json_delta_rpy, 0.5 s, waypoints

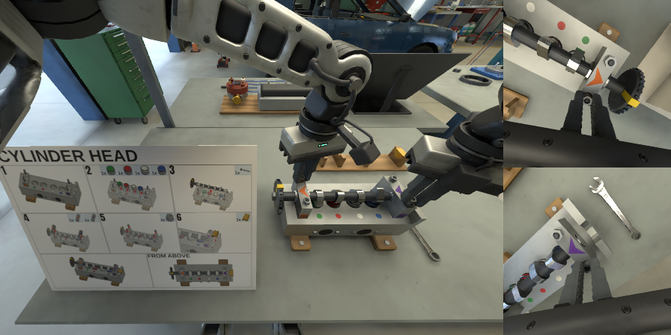R 303 -322 148, 0 0 -100, -45 -90 0, 12. L 360 -111 148, 0 0 -100, -28 96 0, 12. Base. Head 0 47. Camera 120 0 432, 68 0 -73, 0 -100 0

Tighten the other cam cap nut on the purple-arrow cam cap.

{"right": {"position": {"x": -0.3, "y": 0.2, "z": -0.2}, "rotation": {"roll": -0.1, "pitch": 0.1, "yaw": -67.4}, "grip": 0.00}, "left": {"position": {"x": -0.3, "y": -0.1, "z": 0.8}, "rotation": {"roll": 0.1, "pitch": 0.0, "yaw": -67.1}, "grip": 0.00}, "base": {"forward": -0.1, "left": 0.0, "turn_left": 0.0}}
